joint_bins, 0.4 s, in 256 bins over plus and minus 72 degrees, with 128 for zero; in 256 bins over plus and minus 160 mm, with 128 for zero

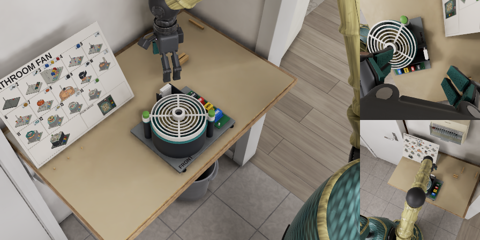R joints 154 14 0 106 -16 -48 -41, 707 -321 1109, 1 1 -100, 71 -70 0, 112. Torso joints 647. Base. Camera 242 423 2008, 29 -52 -80, -87 -49 0

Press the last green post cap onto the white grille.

128 129 127 128 128 128 127 254 128 128 128 128
